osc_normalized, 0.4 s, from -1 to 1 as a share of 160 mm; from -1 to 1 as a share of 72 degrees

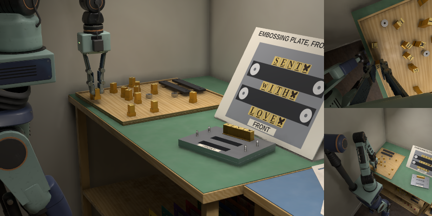R 308 161 63, 0 0 -100, 100 -5 0, 15. Base. Camera -292 -1476 498, 44 85 -28, 89 -46 -2

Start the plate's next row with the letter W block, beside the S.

[0.071, -0.277, 0.264, 0.000, 0.002, 0.238, 1.00, 0.000, 0.000, 0.000]
